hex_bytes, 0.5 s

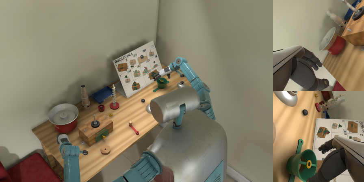R 217 1204 1541, -9 90 42, -98 0 -21, 96, tips 15 -11 123, 21 105 124, 4 106 126. L -388 1148 851, -37 90 22, 36 36 -86, 37, tips 15 -21 124, 21 -73 125, 4 -73 126. Base. Camera 1290, 1 66 76, 100 -2 0

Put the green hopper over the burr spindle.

8C88019768188157F70008008008008008008008008008008008008008008008009C9800800800800800800800800800800800800
